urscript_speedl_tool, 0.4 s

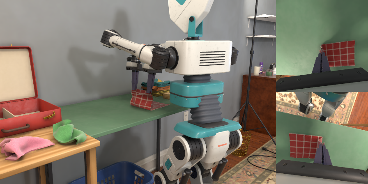R 69 299 1461, -15 99 -2, -69 -12 -71, 3. L -23 300 1560, -6 99 -16, 71 15 69, 3. Base. Camera 421, 0 20 98, 100 0 0

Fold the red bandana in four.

speedl(in_tool([0.004, 0.022, 0.003, 0.00, 0.01, -0.05]), a=5) # right
rq_move(255) # right
speedl(in_tool([-0.002, -0.031, 0.005, -0.01, -0.01, -0.06]), a=5) # left
rq_move(253) # left
set_base([0.000, 0.000, -0.040])
